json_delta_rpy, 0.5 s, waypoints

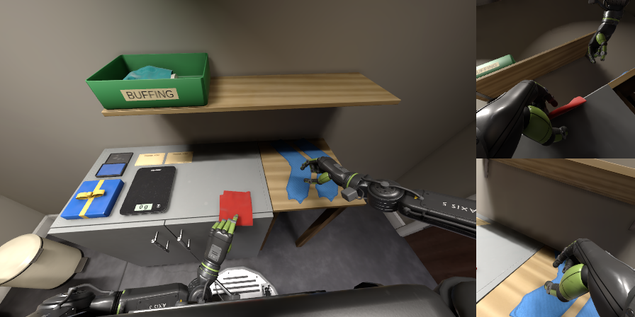R 425 -281 910, 35 43 -83, 90 10 43, 17, tips 15 25 124, 15 69 125, 6 43 74, -10 40 66, -21 39 60. L 309 -12 795, 81 -44 -38, -34 18 -92, 26, tips 15 -18 125, 15 -75 125, 6 -43 74, -10 -40 66, -21 -39 60. Base. Camera 99 -8 1381, 67 -5 -74, -8 -100 0

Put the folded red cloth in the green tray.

{"right": {"position": {"x": -0.1, "y": 0.0, "z": 0.2}, "grip": 0.18, "thumb": {"thumb_x": -0.2, "thumb_y": -0.3, "thumb_z": 0.0}, "index": {"index_x": -0.1, "index_y": -0.4, "index_z": 0.0}, "middle": {"middle_x": -0.1, "middle_y": 0.0, "middle_z": 0.1}, "ring": {"ring_x": 0.0, "ring_y": -0.1, "ring_z": -0.6}, "little": {"little_x": 0.6, "little_y": 0.2, "little_z": -0.3}}, "left": {"position": {"x": 0.3, "y": 0.1, "z": -8.6}, "rotation": {"roll": 0.1, "pitch": 0.1, "yaw": 0.1}, "thumb": {"thumb_x": 0.0, "thumb_y": -1.0, "thumb_z": 0.0}, "index": {"index_x": -0.2, "index_y": 0.4, "index_z": 0.2}, "middle": {"middle_x": 0.7, "middle_y": -0.1, "middle_z": 0.3}, "ring": {"ring_x": 0.7, "ring_y": -0.1, "ring_z": 0.2}, "little": {"little_x": 0.3, "little_y": 0.0, "little_z": 0.2}}, "base": {"forward": 0.0, "left": 0.1, "turn_left": 0.0}}
